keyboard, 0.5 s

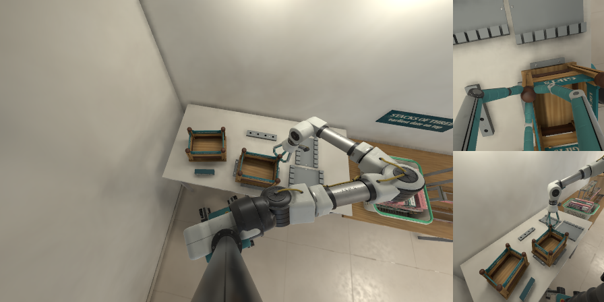R 321 969 368, -3 100 -1, -78 -3 -62, 25, tips 0 -18 199, 15 9 199, -18 11 199. Base. Camera 1134, -1 92 38, 100 1 0

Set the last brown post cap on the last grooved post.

> r2 z3 thumb 0 -12 3 index 14 8 5 middle -14 8 5
